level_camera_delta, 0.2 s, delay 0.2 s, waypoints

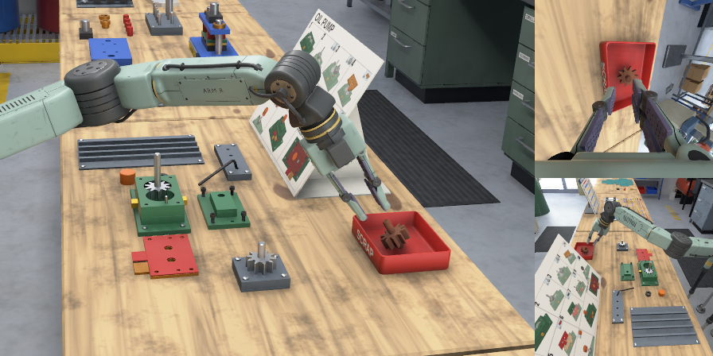R 188 577 1234, 55 84 4, 81 -54 21, 27. Base. Camera 668, 2 40 92, 100 -4 0

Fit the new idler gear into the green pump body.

R447470477499500518500 B500500500
